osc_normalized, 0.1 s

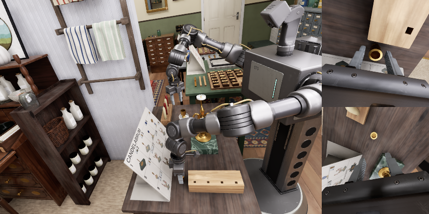R 524 -253 224, -2 1 -100, -93 -36 2, 49. L 632 157 40, -1 1 -100, 30 95 0, 49. Base. Camera 718 703 780, -8 -86 -51, -97 18 -15

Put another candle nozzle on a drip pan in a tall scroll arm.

[0.000, 0.000, 0.000, 0.000, 0.000, 0.000, 0.11, 0.001, -0.001, -0.021, 0.000, 0.000, 0.000, 0.70, 0.000, 0.000, 0.000]
